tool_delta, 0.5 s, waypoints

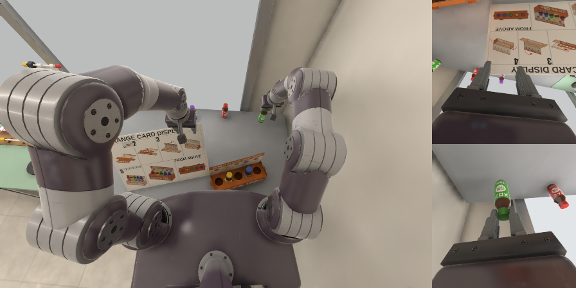R 261 681 608, -2 92 39, -100 1 -6, 25. L -117 550 380, 1 98 21, -100 1 1, 54. Base. Camera 864, 0 87 50, 100 0 0

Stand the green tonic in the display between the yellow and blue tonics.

R575564366480500453487 L499500500500500500500
